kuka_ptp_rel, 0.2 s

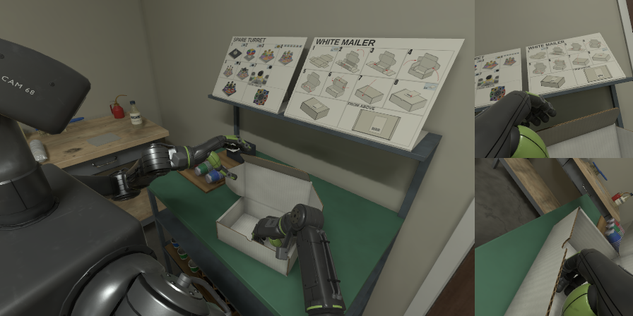R joints 33 37 -31 101 77 -80 -58, 462 -148 897, 16 4 -99, -2 100 3, 50, tips 8 2 125, 20 66 124, 4 68 126, -12 69 121, -21 38 55. L joints 54 20 -53 134 4 -78 76, 467 -47 1175, 53 -58 -62, -76 0 -65, 73, tips 15 -2 125, 21 -91 125, 3 -91 126, -12 -92 121, -27 -91 109. Torso joints 456. Base. Camera -3 -370 1501, 72 50 -48, 57 -82 -1

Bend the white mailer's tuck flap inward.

R: PTP_REL {A1 -0.04, A2 0.00, A3 -0.02, A4 -0.02, A5 -0.03, A6 0.05, A7 -0.04}
R: GRIP(47.3)
L: PTP_REL {A1 2.26, A2 5.42, A3 5.06, A4 2.38, A5 14.69, A6 -0.12, A7 -3.36}
L: GRIP(73.8)
